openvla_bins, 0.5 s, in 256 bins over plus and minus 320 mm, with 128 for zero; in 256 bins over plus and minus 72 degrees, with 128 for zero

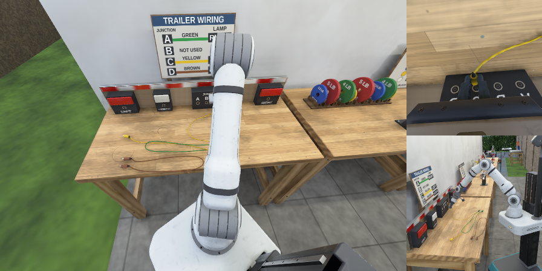R 84 -184 957, -5 20 98, -100 8 -6, 13. Base. Head -37 49. Camera 656, 0 -66 -75

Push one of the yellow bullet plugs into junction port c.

126 121 134 128 128 129 0 128 128 128 128 128
